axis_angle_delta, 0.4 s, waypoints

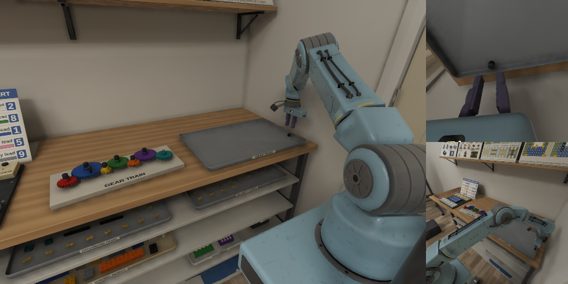R 619 -361 67, 0 0 -100, 100 2 1, 24. Camera -67 413 455, 79 -42 -45, -47 -88 1

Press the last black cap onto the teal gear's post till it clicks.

position: 0.0 -0.3 -1.6; rotation: -0.87 -0.47 -0.10 0.3
